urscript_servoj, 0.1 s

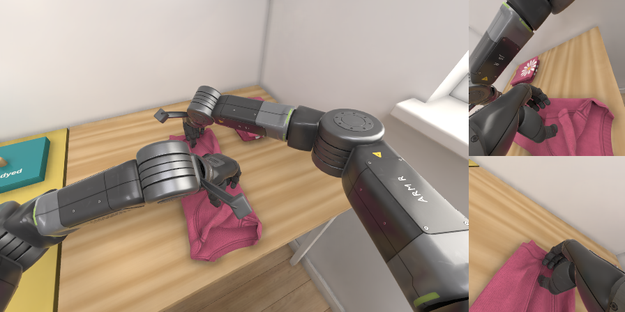R joints 95 10 -93 63 -118 54 -127, 679 21 17, -1 9 -100, 98 20 1, 21, tips 15 29 124, 21 65 125, 4 65 125, -12 66 121, -27 67 109. L joints 74 18 -66 122 44 -89 47, 422 -53 78, 5 -4 -100, -76 65 -6, 43, tips 15 -18 124, 21 -76 125, 4 -76 126, -13 -76 122, -28 -78 109. Torso joints 180. Base. Camera 162 -16 482, 67 -14 -73, -18 -98 3
servoj([1.6537, 0.1730, -1.6295, 1.0911, -2.0533, 0.9487, -2.2245]) # right
rq_move(199) # right
set_thumb([0.015, 0.029, 0.124]) # right
set_index([0.021, 0.065, 0.125]) # right
set_middle([0.004, 0.065, 0.125]) # right
set_ring([-0.012, 0.066, 0.121]) # right
set_little([-0.027, 0.067, 0.109]) # right
servoj([1.2917, 0.3219, -1.1434, 2.1296, 0.7701, -1.5582, 0.8217]) # left
rq_move(141) # left
set_thumb([0.015, -0.018, 0.124]) # left
set_index([0.021, -0.076, 0.125]) # left
set_middle([0.004, -0.076, 0.126]) # left
set_ring([-0.013, -0.076, 0.122]) # left
set_little([-0.028, -0.078, 0.109]) # left
set_torso([0.180])
set_base([0.000, 0.000, 0.0000])

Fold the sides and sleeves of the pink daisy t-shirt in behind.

servoj([1.6508, 0.1722, -1.6307, 1.0868, -2.0509, 0.9484, -2.2280]) # right
rq_move(197) # right
set_middle([0.004, 0.066, 0.126]) # right
set_ring([-0.012, 0.066, 0.122]) # right
servoj([1.3047, 0.3824, -1.0883, 2.1716, 0.8093, -1.5560, 0.8047]) # left
rq_move(131) # left
set_thumb([0.015, -0.016, 0.124]) # left
set_index([0.021, -0.078, 0.125]) # left
set_middle([0.004, -0.078, 0.126]) # left
set_ring([-0.013, -0.079, 0.122]) # left
set_little([-0.028, -0.081, 0.109]) # left
set_base([0.000, 0.000, 0.0001])
